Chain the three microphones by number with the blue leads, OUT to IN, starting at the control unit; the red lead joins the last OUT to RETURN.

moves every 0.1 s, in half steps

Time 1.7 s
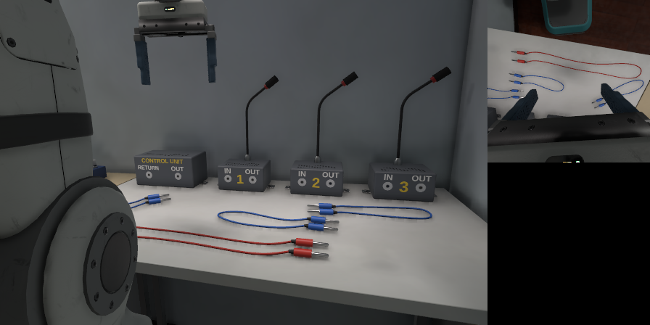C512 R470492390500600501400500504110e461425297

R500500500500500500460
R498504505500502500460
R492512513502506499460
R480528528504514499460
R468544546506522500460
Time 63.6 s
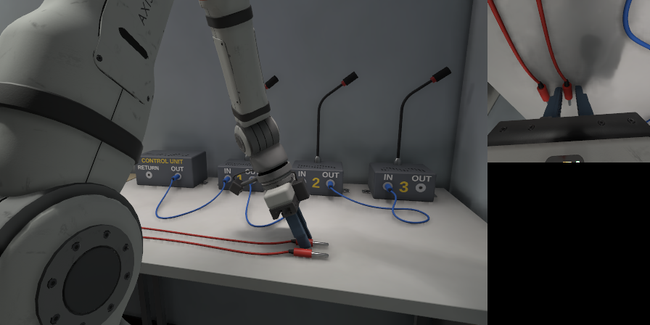C512 R528570383539591489528499596018e483439343

R499504498498500501500
hold
R499500496
R499490496
R501472497
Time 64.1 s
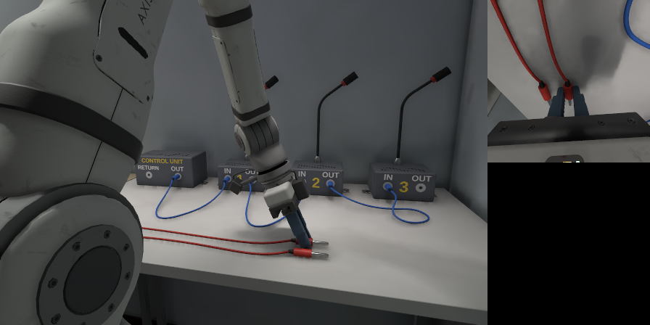C512 R528569383539591489528500596013e483438343

R505444502500498500500
R510424505500494500500
R529426511500484500500
R551446518500472500500
R580474528498456501500
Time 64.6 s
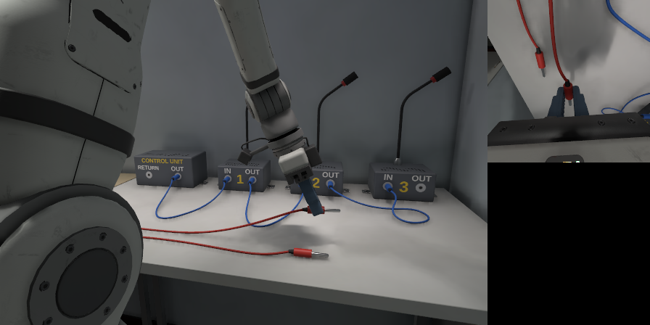C512 R536553386540592494514500599013e480433332

R600492536500444500500
R615502542500438500500
R617504543502436499500
R612506540502438499500
R605504537502440499500
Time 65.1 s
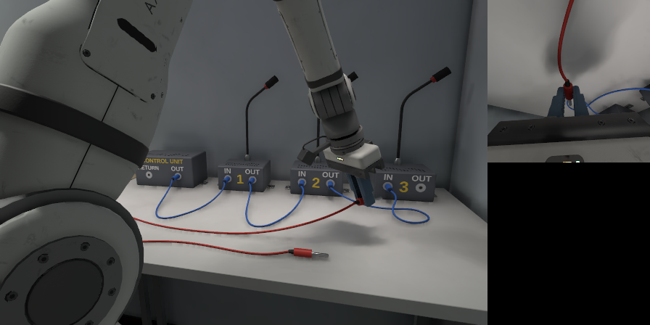C512 R564554396537592516461500592013e494438334

R598504537500442500500
R596504536500444500500
R596504536502444499500
R600502536502442499500
R605504539502438499500
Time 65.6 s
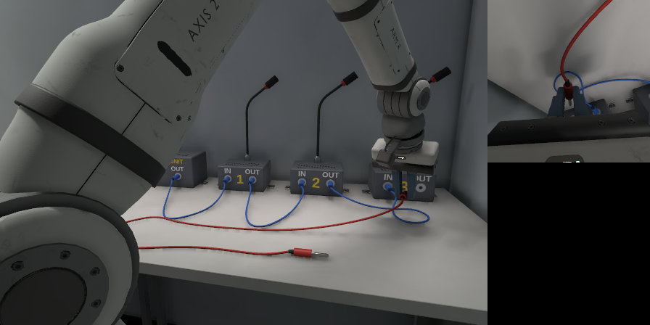C512 R589554405525592532422500562013e511448338

R605508545502438499500
R600514549502442499500
R580522558501458497500
R559530564501474497500
R532526554501488497500
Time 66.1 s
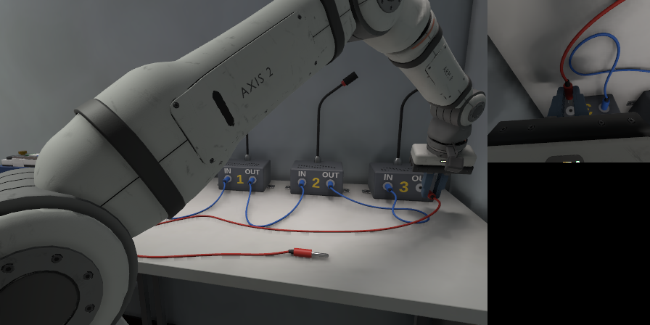C512 R610560419511591539404500529013e531471345

R517518536
R506506517
R501502508500500500500
hold
hold
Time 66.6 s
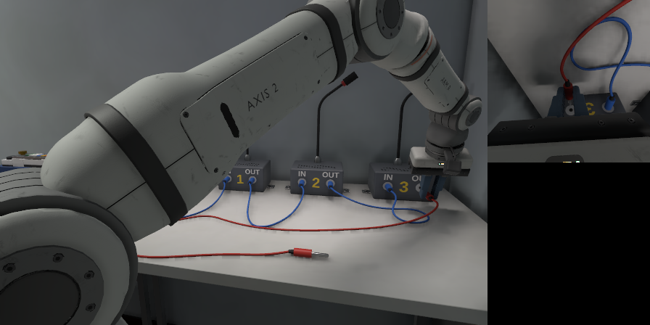C512 R611562422511591539404500528013e533477348

R503500509
R507500519
R508500529
R509500531
R510500533
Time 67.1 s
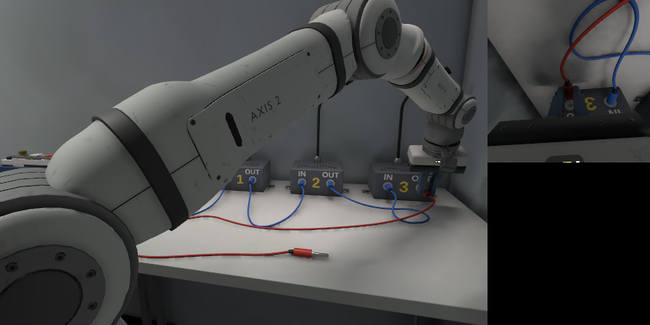C512 R613561428511591539404500528013e534482351

R510502533
R510500533
R511500536
R511502536
R511502536
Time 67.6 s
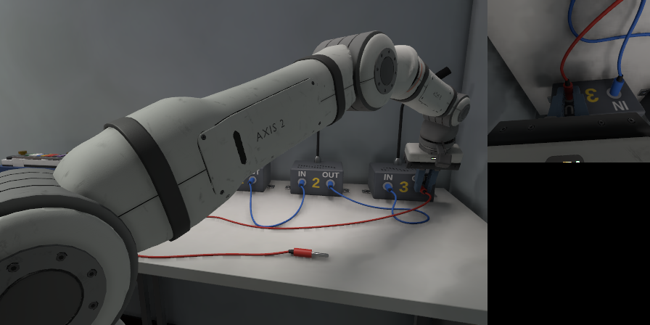C512 R615561434510592538404499528013e536492355

R509502524
hold
hold
R508504523507500495500
hold
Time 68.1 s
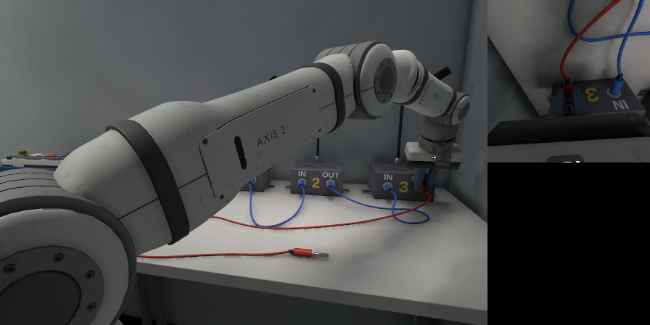C512 R615561434510592537404499528013e537495356

hold
R506502517
R503502509
R501502504
R500500500
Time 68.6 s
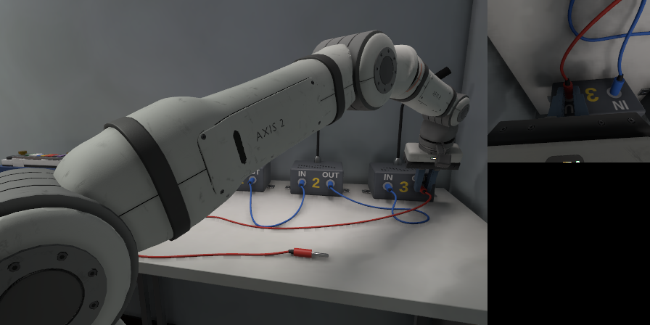C512 R615561434511591539404500528013e536492356

R499500498
hold
hold
R499500498500500500519
hold
hold
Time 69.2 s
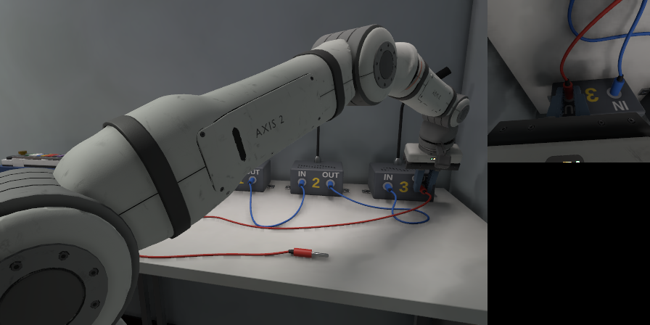C512 R615561434512591540404500528020e536490355

hold
hold
hold
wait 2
R498488494
R496474489
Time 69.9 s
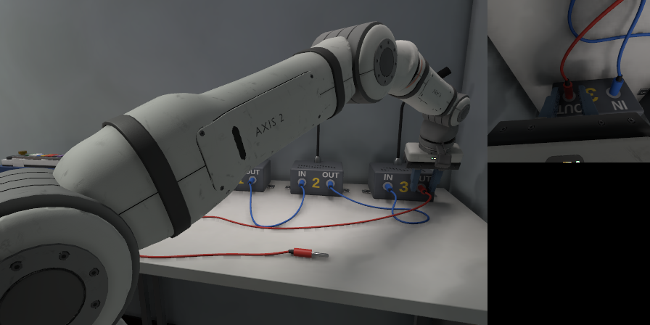C512 R615560434512591540404500528032e536490355

R491452476500502500500
R481440464500506500500
R461446457498516501500
R440466451498526501500
R418488449498536501500
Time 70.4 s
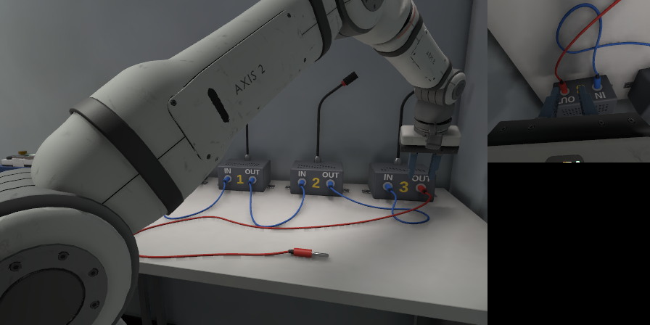C512 R605549424517591537409500541032e528470348

R402496442496544501500
R395500438496548501500
R395502438496548501500
R394504436497550503500
R394504436497550503500
